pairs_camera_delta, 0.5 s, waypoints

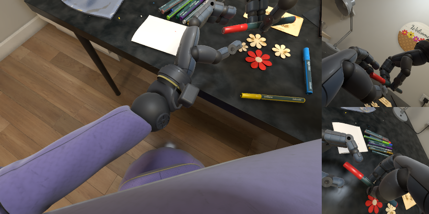R 184 -156 253, 3 59 81, -23 -78 58, 6, tips 17 30 106, 26 51 106, 7 51 106. L 124 -134 251, 96 -28 9, 28 96 -1, 39, tips 17 -15 105, 26 -70 106, 7 -70 106. Camera 302, 0 -36 -93

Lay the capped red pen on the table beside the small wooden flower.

R: position x=+0 y=+0 z=+0 grip=-6 thumb thumb_x=+6 thumb_y=+19 thumb_z=-7 index index_x=+0 index_y=-12 index_z=-6 middle middle_x=+0 middle_y=-6 middle_z=-3 | L: position x=-5 y=+2 z=+0 grip=+2 thumb thumb_x=-1 thumb_y=+3 thumb_z=+0 index index_x=+0 index_y=+1 index_z=+0 middle middle_x=+0 middle_y=+2 middle_z=+0
